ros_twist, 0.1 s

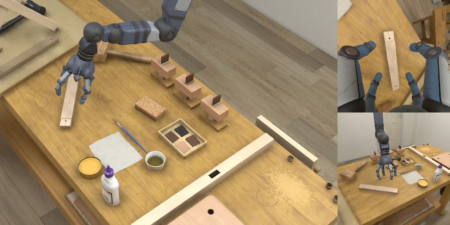R 452 -138 128, 38 -12 -92, 1 -99 13, 104, tips 0 -63 147, 57 0 147, 0 57 147, -57 0 147. Base. Camera 1019 1047 1322, -46 -53 -71, -77 63 3

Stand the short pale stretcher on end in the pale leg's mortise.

twist: {linear: {x: -0.059, y: -0.116, z: -0.087}, angular: {x: -0.10, y: 0.08, z: 0.12}}
gripper: {position: 0.105}
thumb: {thumb_x: 0.000, thumb_y: -0.009, thumb_z: -0.005}
index: {index_x: 0.009, index_y: 0.000, index_z: -0.007}
middle: {middle_x: 0.000, middle_y: 0.010, middle_z: -0.007}
ring: {ring_x: -0.010, ring_y: 0.000, ring_z: -0.007}
cmd_vel: {linear: {x: 0.000, y: 0.000}, angular: {z: 0.00}}
